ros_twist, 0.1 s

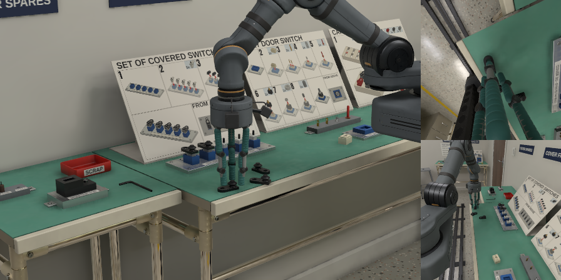R 296 514 28, 0 -1 -100, 95 32 0, 33. Base. Camera -892 1603 601, 73 -63 -28, -66 -75 -2

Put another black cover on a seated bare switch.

twist: {linear: {x: 0.000, y: 0.000, z: -0.017}, angular: {x: 0.00, y: 0.00, z: 0.00}}
gripper: {position: 0.033}
cmd_vel: {linear: {x: 0.000, y: 0.000}, angular: {z: 0.00}}
